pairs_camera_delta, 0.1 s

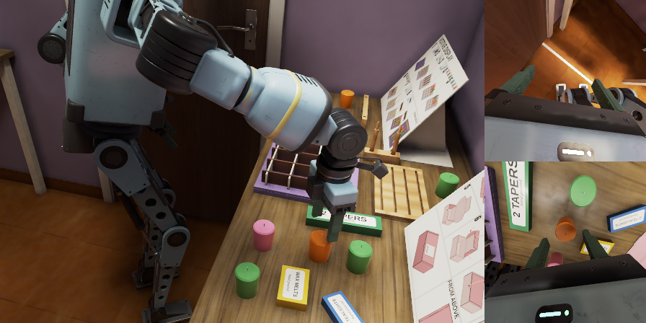R 166 124 827, -2 83 56, 25 55 -80, 64. L -267 -88 1586, 52 69 51, 19 48 -85, 110. Base. Camera 1447, 3 -83 -55

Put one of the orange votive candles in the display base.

R: position x=-1 y=+15 z=+9 | base forward=+0 left=+0 turn_left=+0.0
